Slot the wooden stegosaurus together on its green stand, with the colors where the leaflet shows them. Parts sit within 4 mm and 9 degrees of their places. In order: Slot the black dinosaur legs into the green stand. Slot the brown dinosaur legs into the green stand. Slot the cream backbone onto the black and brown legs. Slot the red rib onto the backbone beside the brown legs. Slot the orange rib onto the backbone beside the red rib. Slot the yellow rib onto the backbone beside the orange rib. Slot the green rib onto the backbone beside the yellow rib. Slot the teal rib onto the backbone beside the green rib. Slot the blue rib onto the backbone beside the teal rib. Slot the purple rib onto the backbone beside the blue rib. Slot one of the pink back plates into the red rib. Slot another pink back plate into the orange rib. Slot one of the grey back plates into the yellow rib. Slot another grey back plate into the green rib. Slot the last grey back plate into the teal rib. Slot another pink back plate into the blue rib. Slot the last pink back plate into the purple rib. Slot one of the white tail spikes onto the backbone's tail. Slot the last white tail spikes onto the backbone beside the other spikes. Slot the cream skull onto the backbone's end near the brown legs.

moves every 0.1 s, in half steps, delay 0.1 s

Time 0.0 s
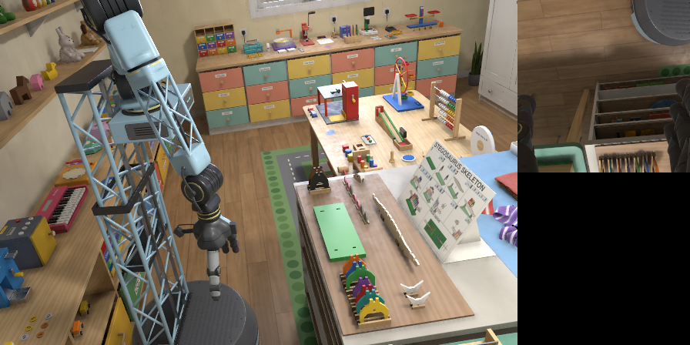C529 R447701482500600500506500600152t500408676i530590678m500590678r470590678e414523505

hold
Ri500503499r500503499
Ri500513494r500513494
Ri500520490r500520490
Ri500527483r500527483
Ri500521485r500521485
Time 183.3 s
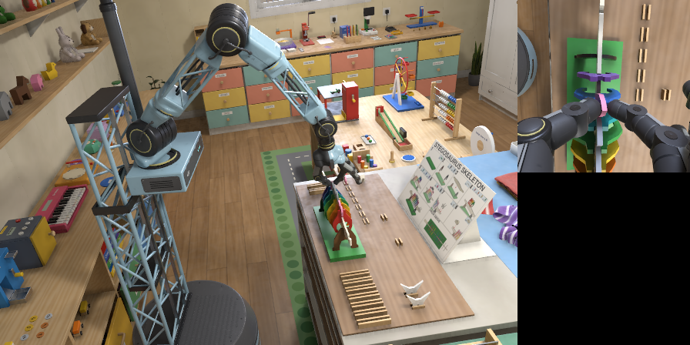C529 R543718609510597521599488507007t500484674i530597676m500514677r470595676e469558572

R500470500t500491501i500515491m500505500r500515492
R503456512t500493501i500520487m500505501r500520489
R513474544t500498501r500519488
R526508578i500513490r500514489
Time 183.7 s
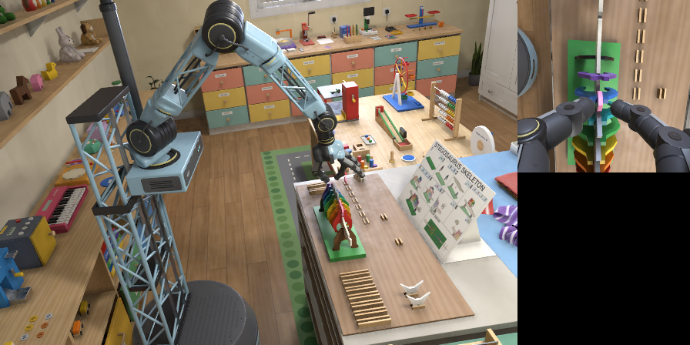C529 R544712612511597521599488507019t500477675i530614665m500519678r470614666e467555574

R535536596i500509493m500501500r500510492
R535542598i500507495
R531544597e552542559
R533544599m500501500r500501499e550544560
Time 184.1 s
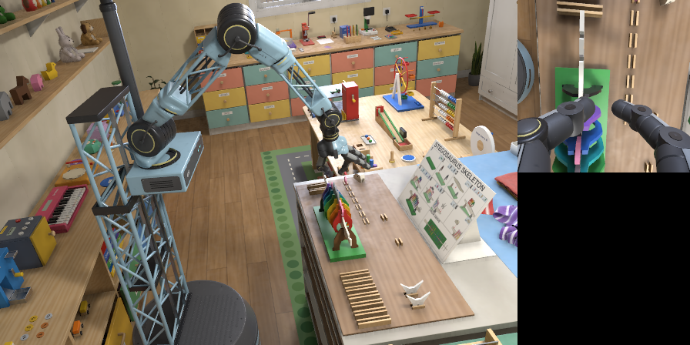C529 R551719632510597521599489507018t500478676i530624657m500520678r470624657e477563586

R533544599e548544566
R533544599501498498500t500499500e545544573
R531544599e541548574
R533544597e539550573
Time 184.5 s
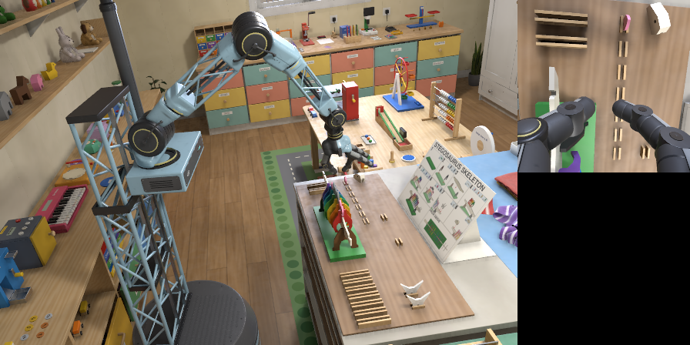C529 R558729652510597522599488508020t500477676i530624657m500520678r470624657e487572600

R533544599500500500500
R531544599
R531544597
R531544589
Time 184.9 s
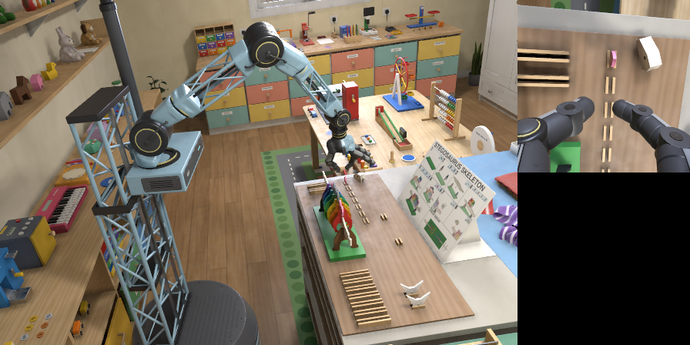C529 R564738671509597521599489508020t500477676i530624657m500520678r470624657e494584614

R524544572
R516546548
R508538523
R501528506
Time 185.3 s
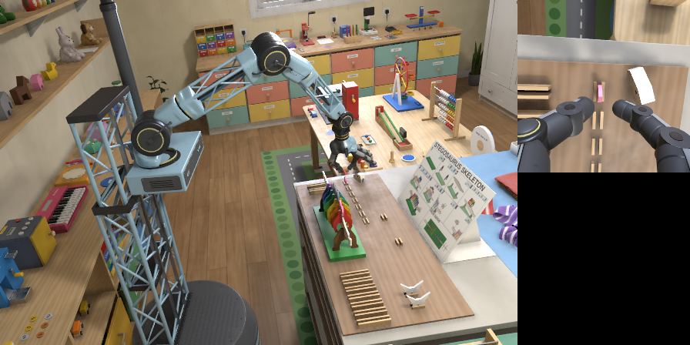C529 R568747682509597521599489508020t500477676i530624657m500520678r470624657e498593624

hold
hold
hold
hold
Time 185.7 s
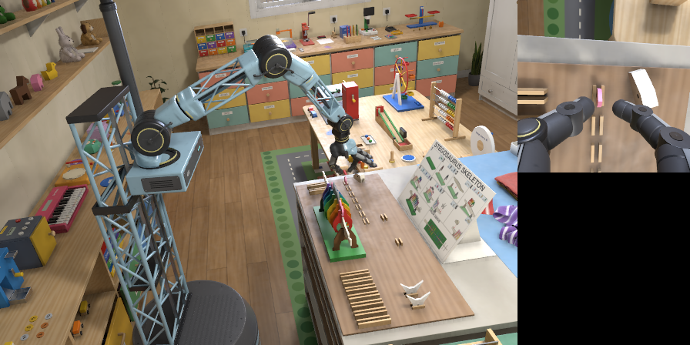C529 R568748682510597522599488508020t500477676i530624657m500520678r470624657e498594624

R500522500
R500542500
R500548500
R500532500
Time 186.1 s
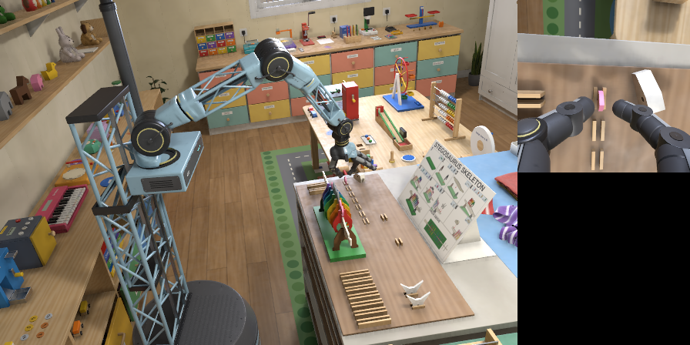C529 R568755683509597522599489508020t500477676i530624657m500520678r470625657e500599625

R498516499
R500506500
hold
Rt500502500m500498500
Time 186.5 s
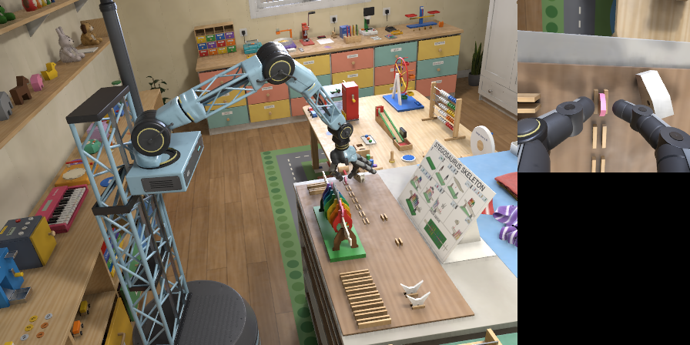C529 R568757683510597522599489508020t500477676i530624657m500520678r470625657e500601625

Rt500505500m500495500
Rt500505500
Rt500505500m500495500
Rt500505500m500495500
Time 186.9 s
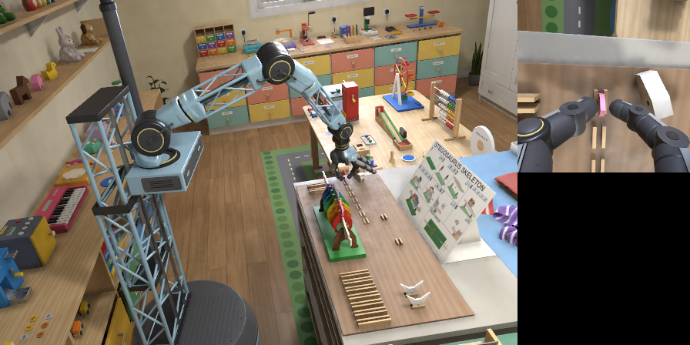C529 R568757683510597522599488508011t500482676i530624657m500516678r470625657e500601625

Rt500505500m500495500
Rt500505500m500495500
Rt500505500m500495500
Rt500506498m500491496r500499501
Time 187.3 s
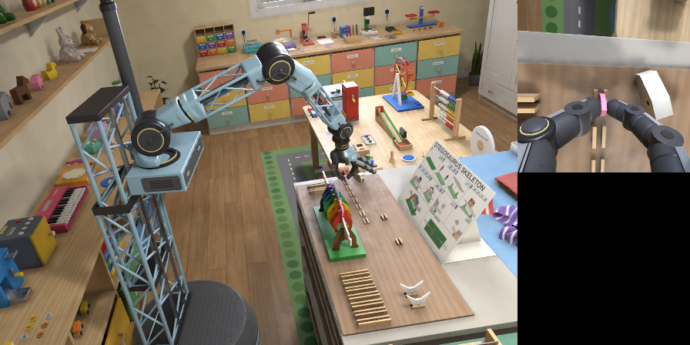C529 R568757683510597522599488508003t500486676i530624657m500512679r470625657e500601625

Rt500516492i500497503m500474486r500494505
Rt500526485i500493506m500460474r500493506
Rt500528483i500492506m500458471r500492506
R500496498t500528484i500492506m500457471r500492506
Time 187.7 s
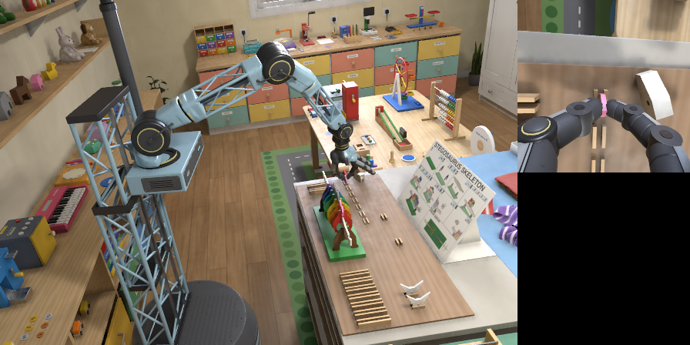C529 R568757683510597522599488508000t500488675i530618663m500510677r470618663e500601625

R500478498i500492506r500492506
R499458494i500492505r500492505
R489442474i500492505r500492505
R478438446i500492505r500492505
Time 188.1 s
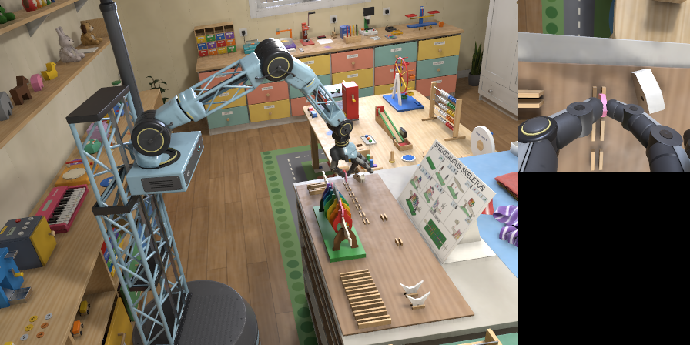C529 R567750681510597522599488508000t500488675i530608669m500510677r470608669e498595623

R472436422i500492505r500492505
R466438416i500492505r500492504
R464440412
R465440412i500497501r500495502
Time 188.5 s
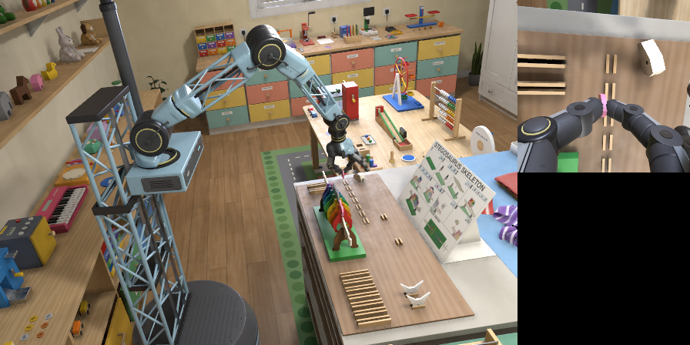C529 R561738665511597522599488508000t500488675i530599675m500510677r470598675e492580611

R467440409
R465442410e458444424
R465442410i500497501r500498501e454446423
R465442410e451448428
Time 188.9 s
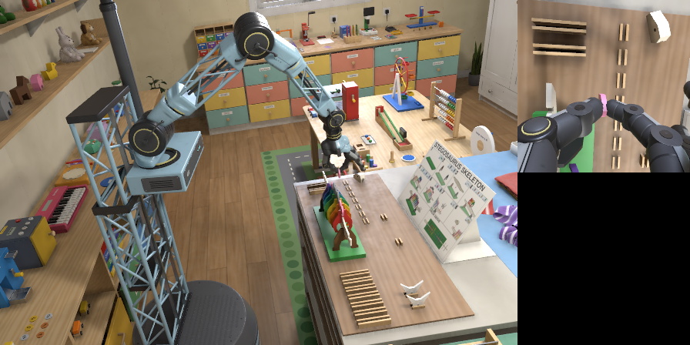C529 R554726647511597522599488508000t500488675i530597675m500510677r470596676e483568596

R465442412e448448433
R465442412e445452436
R467442411e443454436
R468446413500502502500e442458440
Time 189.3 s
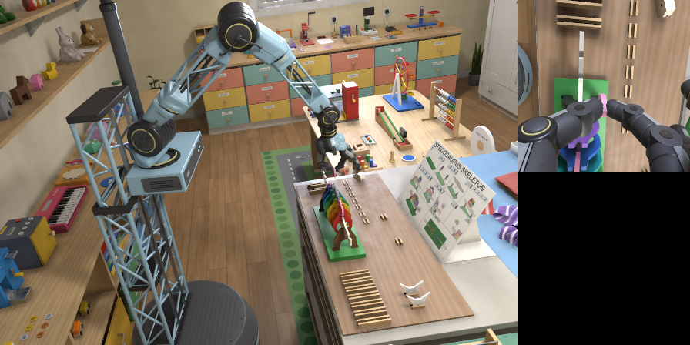C529 R547714629510597522599488508000t500488675i530595676m500510677r470595676e472558583

R474466428e457472453
R479488448e475488465
R489510472
R497520488
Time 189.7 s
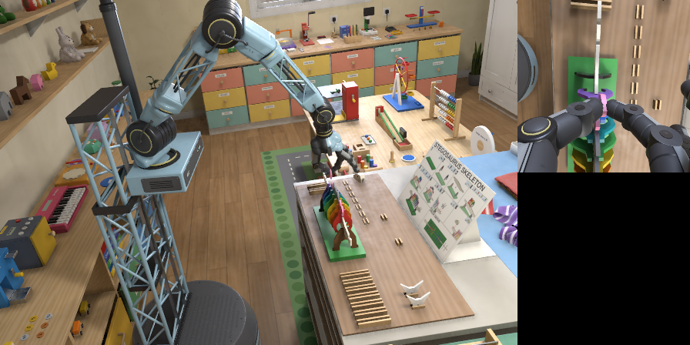C529 R543710618510597522599488507000t500488675i530595676m500510677r470595676e466554575

hold
hold
R500500500
hold
